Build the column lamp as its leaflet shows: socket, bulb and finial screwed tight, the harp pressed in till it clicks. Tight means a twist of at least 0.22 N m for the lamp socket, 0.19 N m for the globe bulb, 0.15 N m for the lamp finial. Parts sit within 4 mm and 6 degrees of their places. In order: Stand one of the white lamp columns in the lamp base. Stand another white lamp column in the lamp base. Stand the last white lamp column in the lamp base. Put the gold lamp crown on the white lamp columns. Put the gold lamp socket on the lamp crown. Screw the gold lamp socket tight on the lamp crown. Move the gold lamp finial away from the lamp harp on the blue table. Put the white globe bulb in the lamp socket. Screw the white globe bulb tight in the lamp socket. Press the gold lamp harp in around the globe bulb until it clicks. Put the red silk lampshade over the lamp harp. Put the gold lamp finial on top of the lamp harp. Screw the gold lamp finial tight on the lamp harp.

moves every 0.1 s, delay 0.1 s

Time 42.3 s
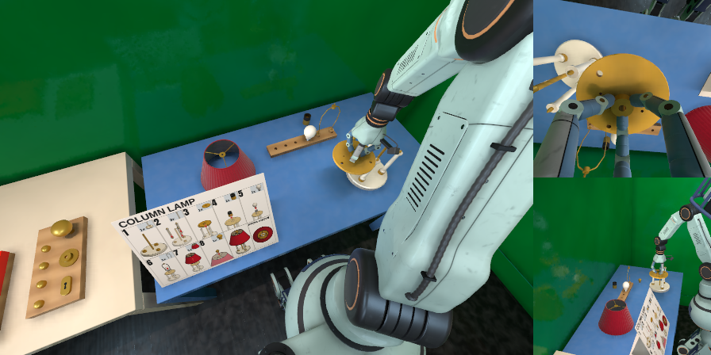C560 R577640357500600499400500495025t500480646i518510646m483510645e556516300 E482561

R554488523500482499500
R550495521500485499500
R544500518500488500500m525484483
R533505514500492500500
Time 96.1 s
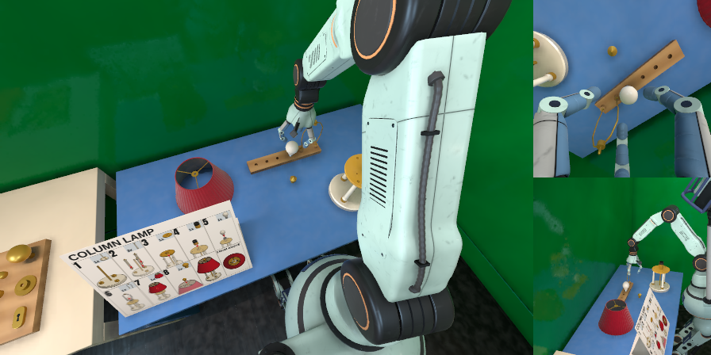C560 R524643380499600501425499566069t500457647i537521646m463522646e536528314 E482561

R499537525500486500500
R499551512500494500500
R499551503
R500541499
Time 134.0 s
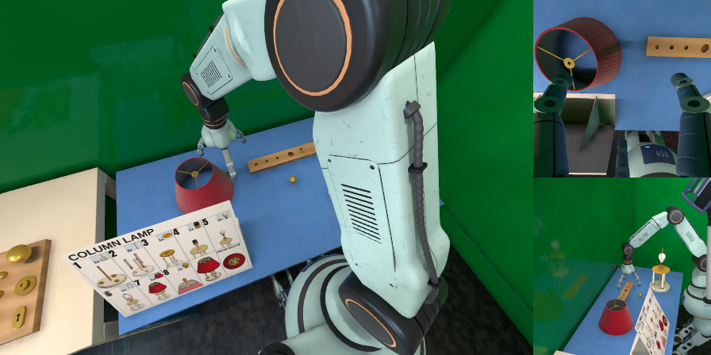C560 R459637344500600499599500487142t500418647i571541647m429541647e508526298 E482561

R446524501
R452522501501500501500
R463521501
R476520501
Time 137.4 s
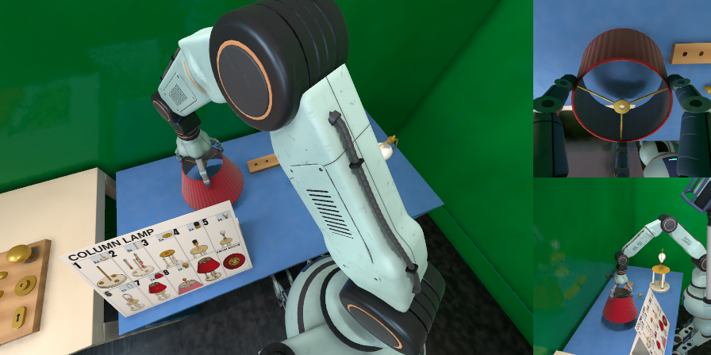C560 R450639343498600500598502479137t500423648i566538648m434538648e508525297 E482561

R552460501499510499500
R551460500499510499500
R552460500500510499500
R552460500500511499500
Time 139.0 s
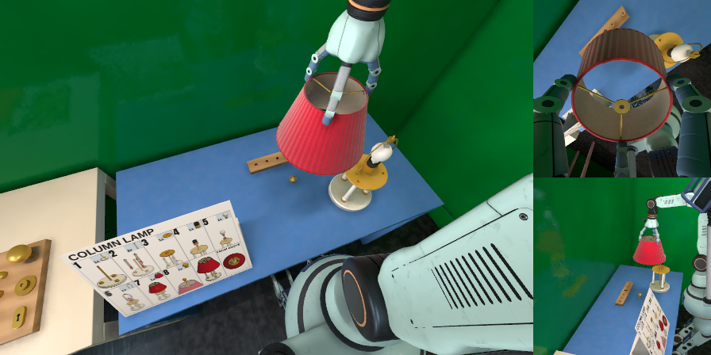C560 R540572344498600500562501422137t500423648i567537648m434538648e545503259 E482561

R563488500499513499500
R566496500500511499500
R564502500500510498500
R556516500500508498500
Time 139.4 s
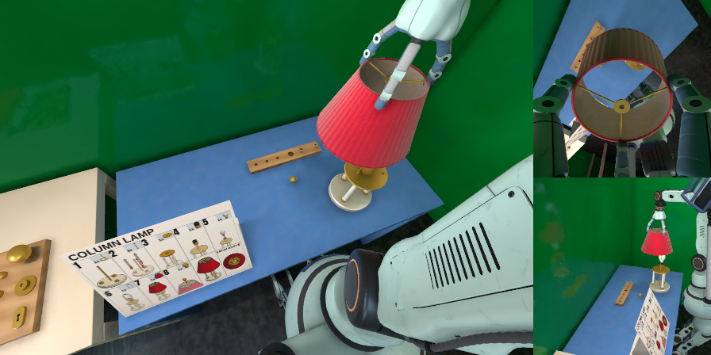C560 R567567345498600500548501412137t500423648i567537648m434538648e544504263 E482561

R545532500500505499500
R527548500499503499500
R511559500
R501559499
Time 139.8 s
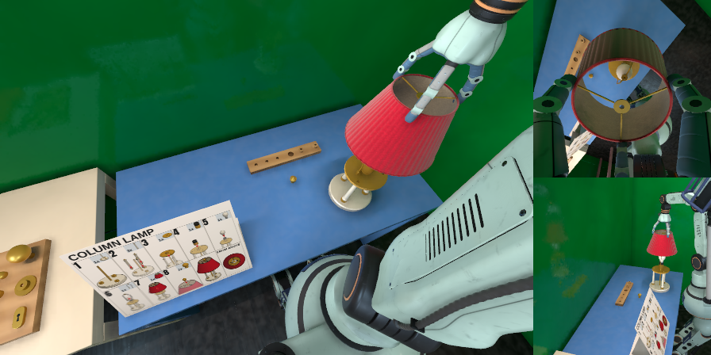C560 R582583345498600499541500409137t500423648i567537648m434538648e548505270 E482561

R499550499
R500539500
R500527500
R500514500
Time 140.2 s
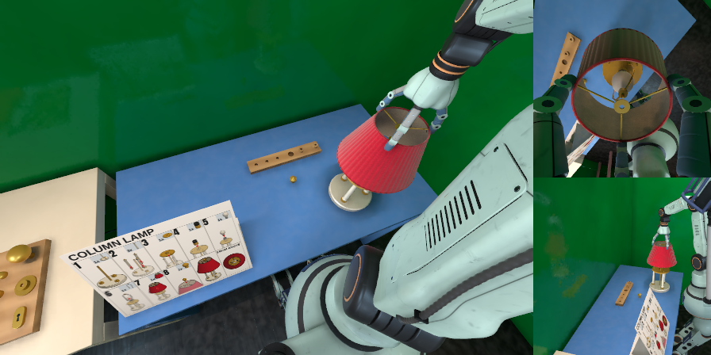C560 R582603345499600498541499409137t500423648i567537648m434538648e550506275 E482561

Ri489493503m510492503
hold
hold
hold
R500501499501500500500
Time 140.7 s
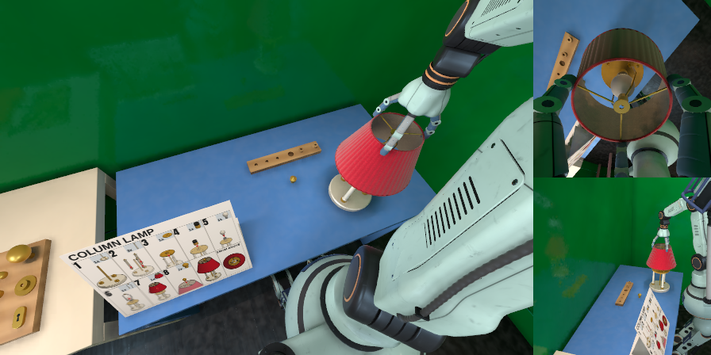C560 R582605345499600499541499409137t500423648i566537648m433537648e550506275 E482561

R500502497502501500500
R501503496502501500500
R501504498
R500505500
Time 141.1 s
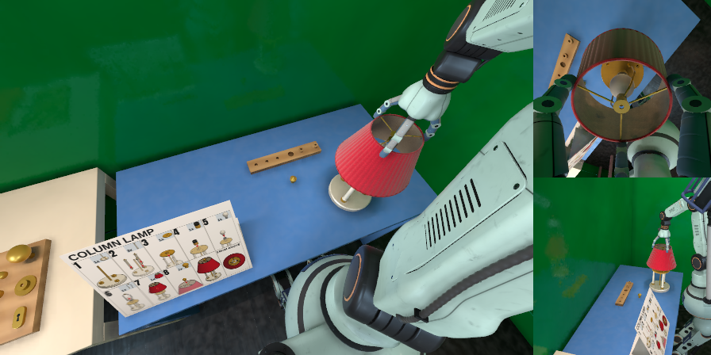C560 R583607344499600501540501408137t500423648i566537648m433537648e549505274 E482561

R499506501
R499506500
R500505500
R500505500
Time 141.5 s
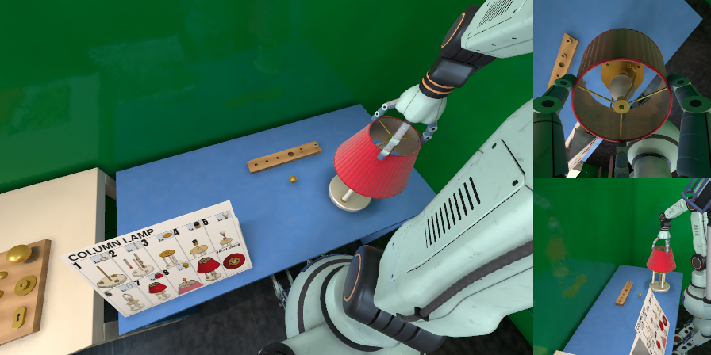C560 R582609344499600501540501408137t500423648i566537648m433537648e550506275 E482561

R500505500
hold
R500500500
hold
R500500500i490492503m511493503
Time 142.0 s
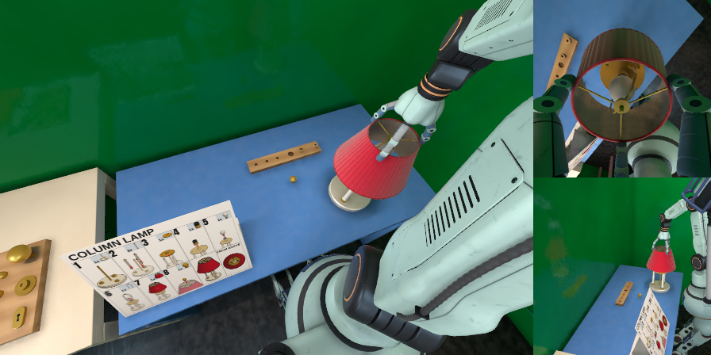C560 R582610344499600501540501408138t500422647i567537648m433538648e550506276 E482561

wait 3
Rt500507502i492494503m508495503
Rt500503501i497498501m503498501
R500499500t500499500i501500500m499500500
Rt500497500i502501500m498501500
R500499500i502501500m498501500
hold
Rt500499500i501501500m499501500
Ri501502500m499502500
R500497500500499500500t500505499i496499499m504499499
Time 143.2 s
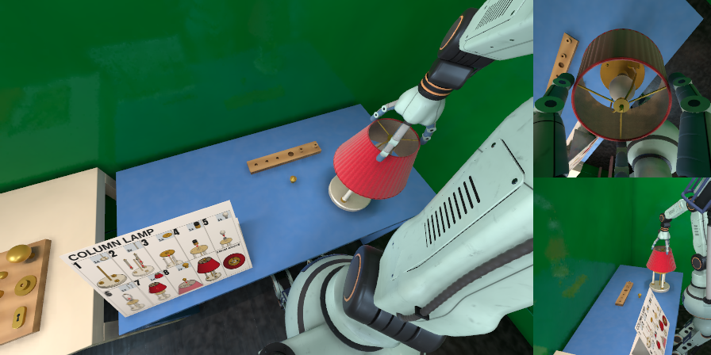C560 R582610344499600501540501408142t500419647i570539647m430539647e550506275 E482561

R499485500t500511499i490496499m510495499
R495473501500496500500t500511499i491496499
R482475504500484500500t500509499i491495499m509495499
R469485507500471500500t500507500i490494500m510494500
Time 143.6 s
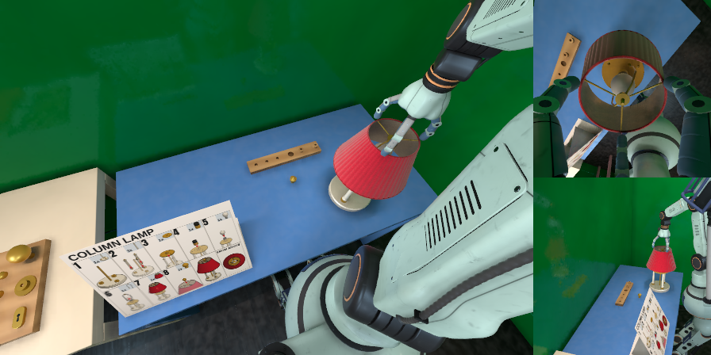C560 R580602345499600501546502411123t500430646i560535647m440535647e548505271 E482561

R466493509500465499500t500506500i490494500m510494500
R468498508500462500500t500506500i490494500m511494500
R471500507500462501500t500506500i490494500m510494500
R472501507500460500500t500507500i490494500m511494500
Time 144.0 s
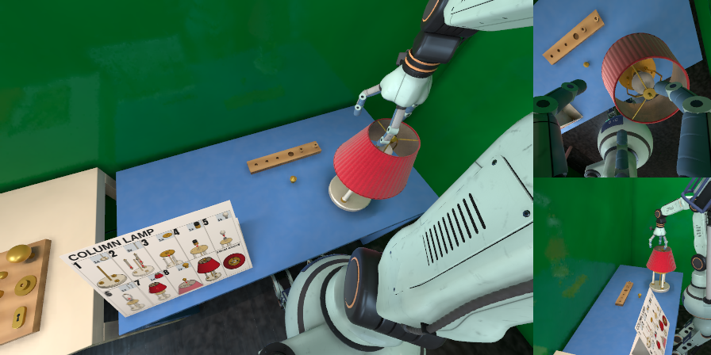C560 R566600348500600501585501447099t500439646i548528647m452528647e546504270 E482561

R474501506500461500500t500508500i490494500m511494500
R475500506500462500500t500509500i490494500m510494500
R475500506500461501500t500509500i490494500m510494500
R475501506500461501500t500510500i490494500m510494500
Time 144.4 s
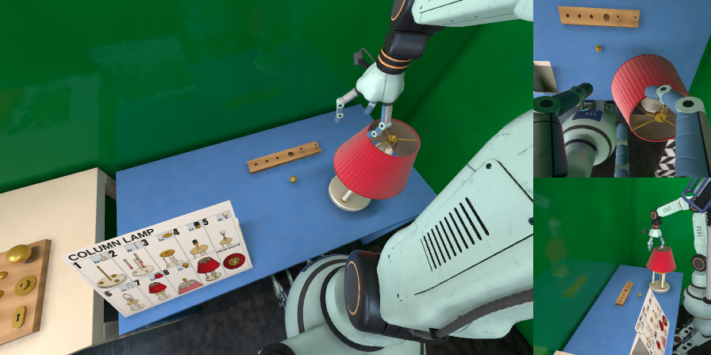C560 R555600350500600501600500503073t500449646i536521647m464521647e545505270 E482561

R475501506500461500500t500512500i489494500m510494500
R474502506500461500500t500512500i495498500m504497500
R473502506500461501500t500512500i496498500m504498500
R473505506500462501500t500506500m501499500
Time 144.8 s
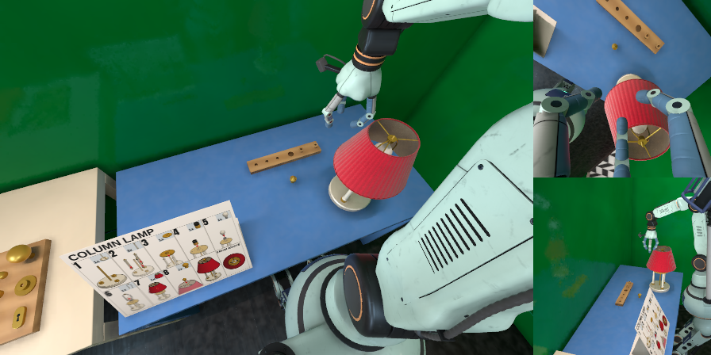C560 R544600352500600500581500558049t500463647i526515647m474515647e544505272 E482561

R472516507500462500500t500502499i493496498m507496498
R473530507500465500500t500504500i499499500m501500500
R476546506500472501500t500503499i498498499m503499499
R480558504500480501500t500506499i495497498m505497498
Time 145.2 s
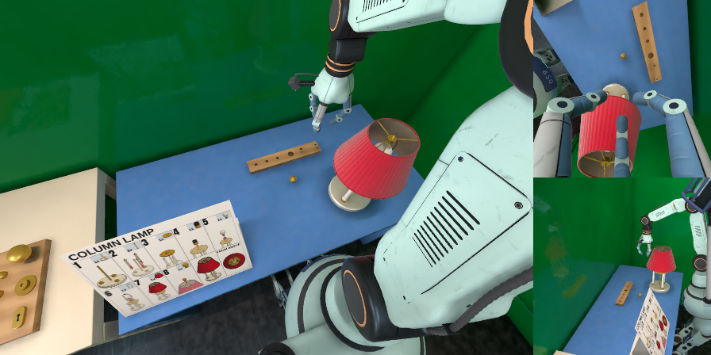C560 R532610355500600500539500592039t500469646i523513646m478513646e542508281 E482561

R484563503500485500500t500500501i499500500m500499500
R487565503501489500500t500502500i497498499m503498499
R491566502501493501500t500500501i504502502m496503502
R494565501501496501500
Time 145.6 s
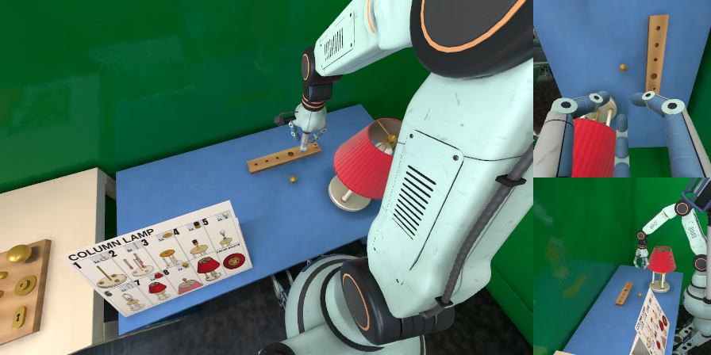C560 R525637356500600500519500598034t500472646i520512645m480511645e537516298 E482561

R497565500
R499566500i502501500
R501560500
R501553500
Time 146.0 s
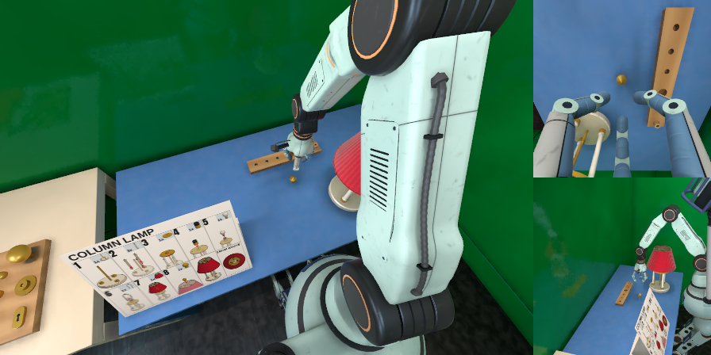C560 R524665356500600500516500599039t500472647i524513647m476514647e533530316 E482561

R501541500501500500500
R501528499
R501514499
R500505500
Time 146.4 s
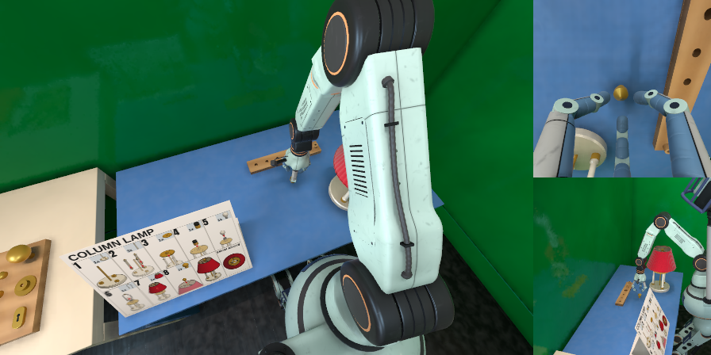C560 R524681356500600500516500599040t500472647i524514646m476514647e531539324 E482561

hold
hold
hold
R502509500
R502519500
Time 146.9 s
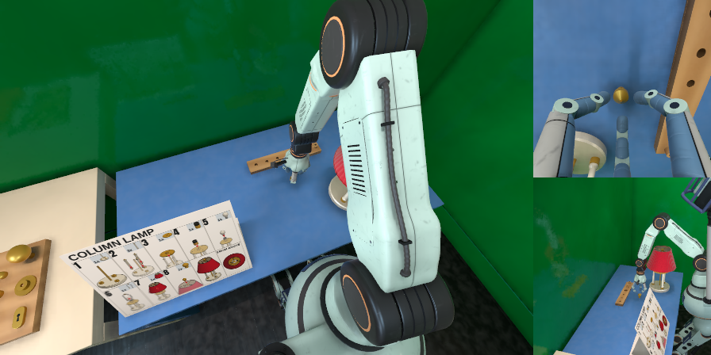C560 R524682357500600501516499599040t500472647i524514646m476514647e531540325 E482561

R501522500
R501520500
R500512500
hold
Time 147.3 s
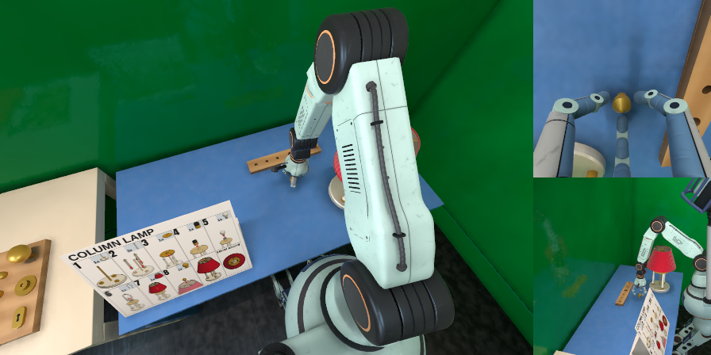C560 R525691357500600500516500599040t500472647i524514646m476514647e530547329 E482561

hold
hold
Rt500512500i490495500m509494500
Rt500503499i496498499m504497499
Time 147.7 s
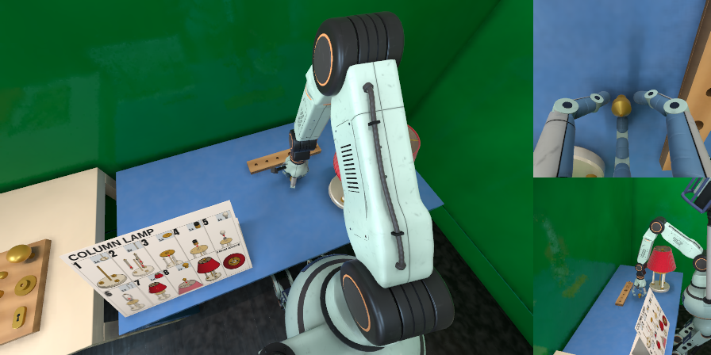C560 R524691357500600501516499599035t500475647i523513647m478513647e530547329 E482561

Rt500504500i497498500m504498500
Ri496498500m505497500
Rt500499500i497498500m504498500
Rt500499500i496498500m501499500
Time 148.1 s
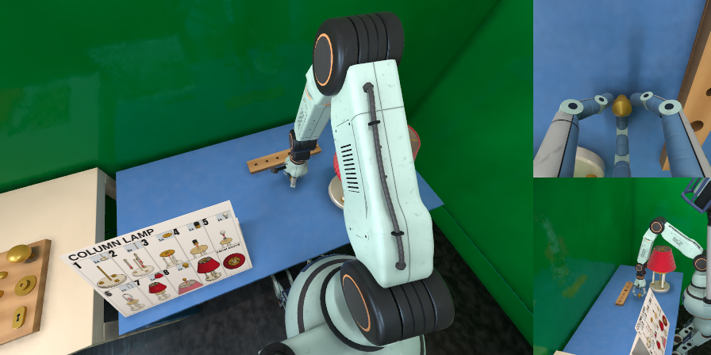C560 R524691357500600501516499599026t500477647i518510647m483510647e530547329 E482561

Rt500504499i497498499m505497498
Rt500509497i491496496m510495495
Rt500509497i490495495m511494494
hold
hold
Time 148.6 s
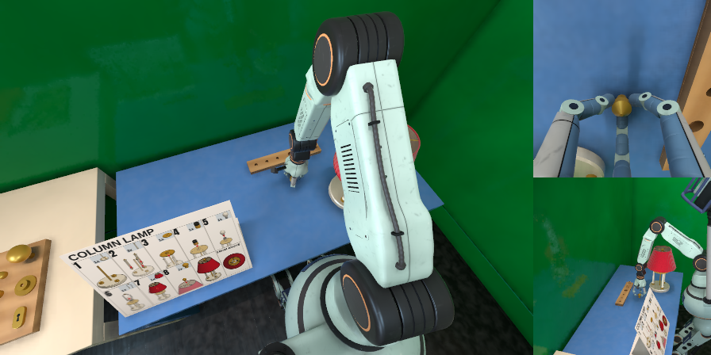C560 R524691357500600501516500599023t500479646i517509646m484509646e530547329 E482561

Rm510494495
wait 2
R500485500
R500469500
R500455500
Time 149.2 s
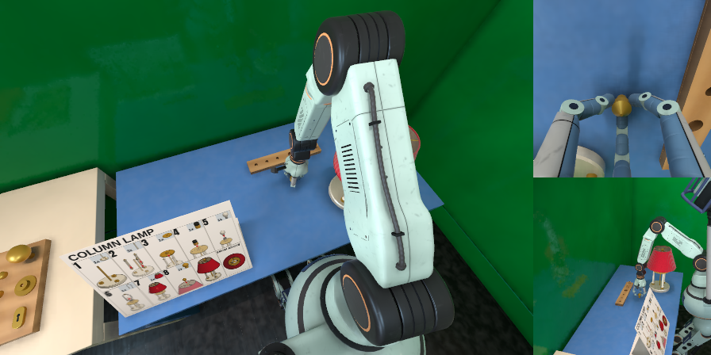C560 R524687356500600501516499599023t500479646i517509646m484509646e531541325 E482561

R500446500
R500440501t500509496i488494494m512493494
R501438500t500510495i487493493m513493493
R502437500499499500500m514492493
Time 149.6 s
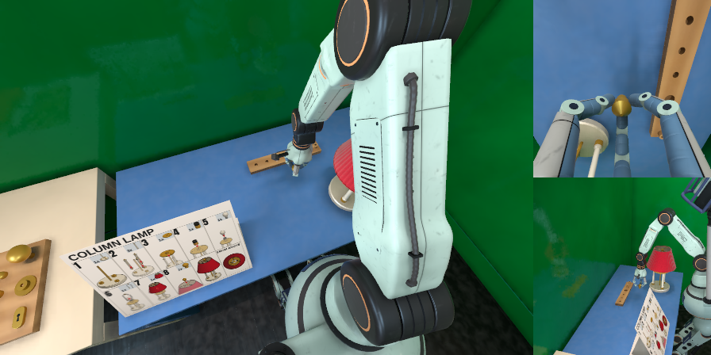C560 R524663357500600501516499599023t500480646i517509646m484509646e535524310 E482561

R503436500499498500500t500510496i487493493
R506437499500495500500
R511438498500491500500
R518440496499483500500
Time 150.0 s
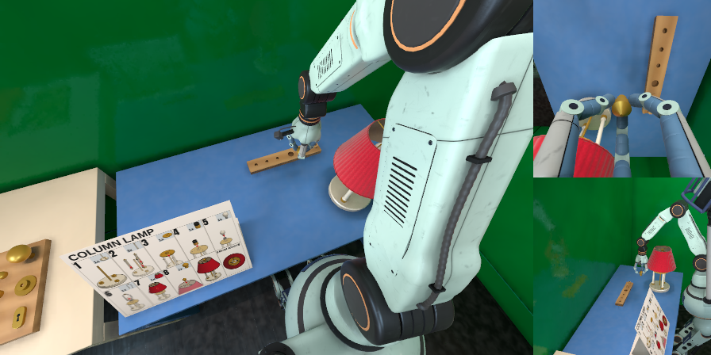C560 R527636356499600501510499599023t500480646i517509646m484509646e540512292 E482561

R525442495499475499500
R528448495499468499500
R529455494499464499500
R528465494499462499500
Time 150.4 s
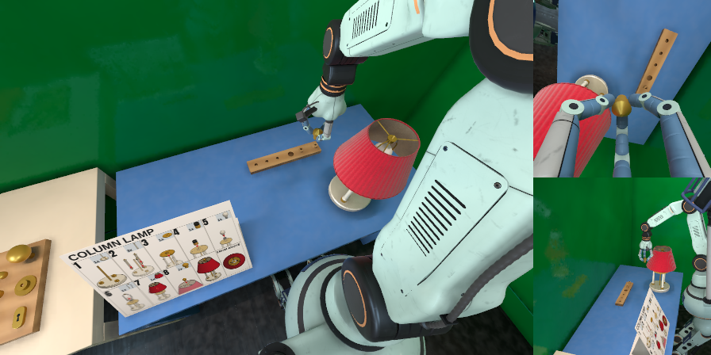C560 R537612354499600501471499596023t500480646i517509646m484509646e544506277 E482561

R526474495500462499500
R525481496500461499500
R524485495499461499500
R523489495499463499500
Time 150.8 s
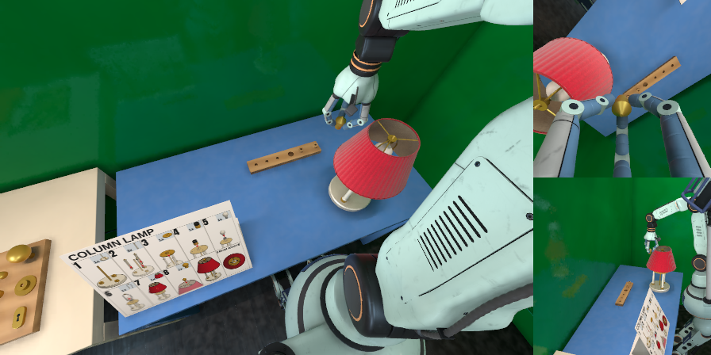C560 R548602351499600501424499565023t500480646i517509646m484509646e545505271 E482561

R523491495500462500500
R523494495500463500500
R524496494500462499500
R525497494500461499500
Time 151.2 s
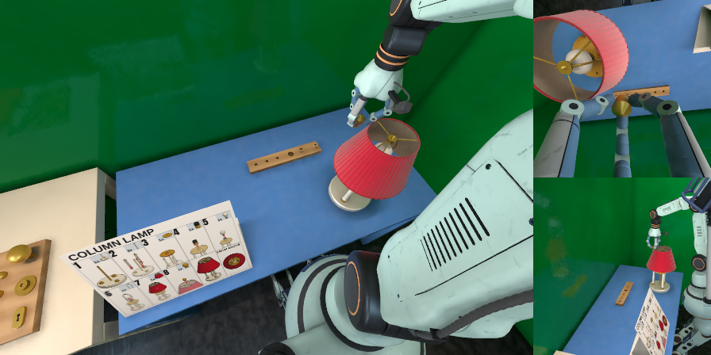C560 R559598349499600500401499514023t500480646i517509646m484509646e546504270 E482561

R525498494500462499500
R527498494500462499500
R528498493500462499500i487494494
R528499493500466500500
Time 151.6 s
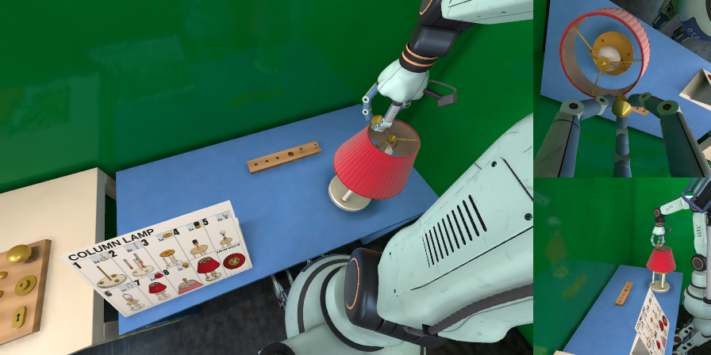C560 R570597347499600500409500458023t500480646i517509646m484509646e547504269 E482561

R527501494500470500500
R522505495500478499500
R517509496499485499500
R509507497499492499500
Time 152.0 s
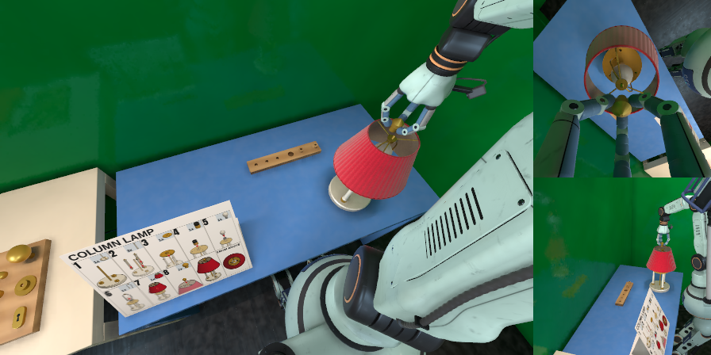C560 R581599345499600500432500426023t500480646i516510646m484509646e548505272 E482561

hold
R500499500
hold
hold
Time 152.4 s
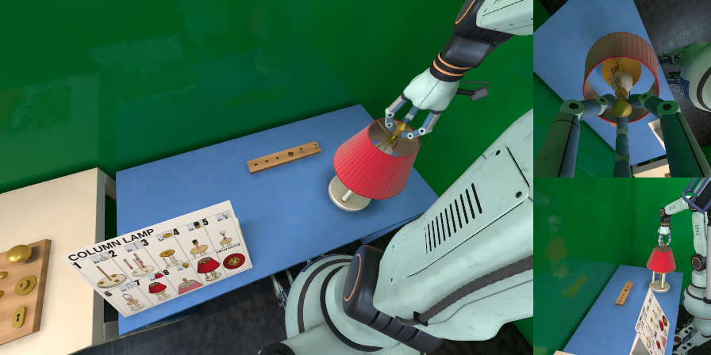C560 R582600344500600500436500423023t500480646i516510646m484509646e548505272 E482561

hold
R500501500
R500503501501500500500
R499505501
R499506500
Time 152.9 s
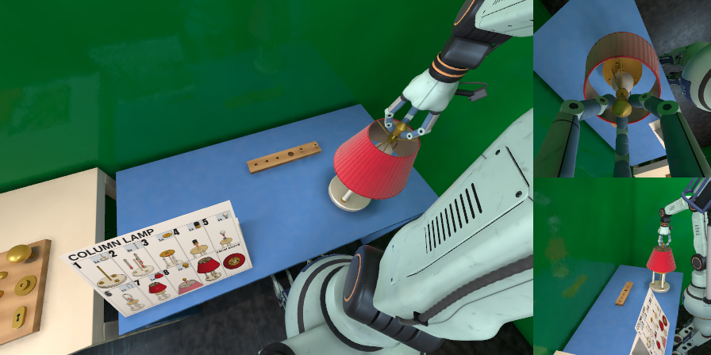C560 R582601345500600501436500423023t500480646i516510646m484509646e548505272 E482561

R500506500
R500505500
R500499500
Ri487494494m514493493
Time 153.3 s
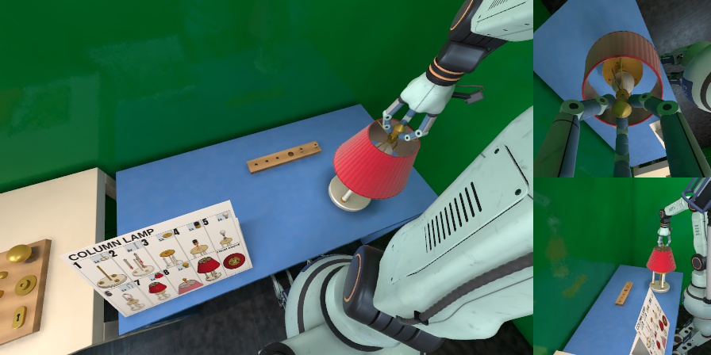C560 R582602345500600501436500423023t500480646i516510646m484509646e549505273 E482561

hold
hold
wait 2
R500497500
R500495499
